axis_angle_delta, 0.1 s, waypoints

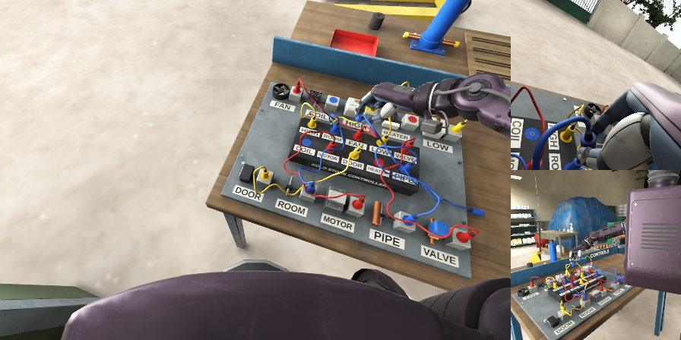R 485 -255 184, 9 32 -94, 76 60 27, 5, tips 13 26 104, 13 49 105, 6 38 53, -9 36 47, -18 35 43. Base. Head 0 62. Camera 115 -4 612, 47 0 -88, 0 -100 0

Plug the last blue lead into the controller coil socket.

position: 0.6 3.1 -0.6; rotation: 0.54 0.76 -0.37 10.1; gripper: 0.0; thumb: 0.2 1.3 -0.4; index: 0.1 -1.2 -0.4; middle: 0.0 -0.1 0.1; ring: 0.0 -0.1 0.1; little: 0.1 -0.1 0.0
base: 0.0 0.0 0.0
head: 0.1 -0.1
